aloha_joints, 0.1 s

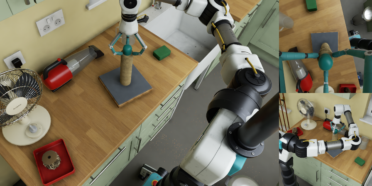R joints 87 52 -75 94 -91 103 93, 517 -233 238, -1 0 -100, -63 78 1, 50, tips 0 -31 173, 28 14 172, -26 17 172. Torso joints 481. Camera 82 339 995, 28 -48 -83, -78 -61 9
[1.515, 0.905, -1.307, 1.648, -1.588, 1.803, 1.628, 0.28, 0.000, -0.031, 0.173, 0.028, 0.014, 0.172, -0.026, 0.017, 0.172, 0.481]

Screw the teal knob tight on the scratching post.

[1.515, 0.905, -1.307, 1.648, -1.588, 1.803, 1.629, 0.31, 0.000, -0.032, 0.175, 0.029, 0.017, 0.176, -0.029, 0.017, 0.176, 0.481]
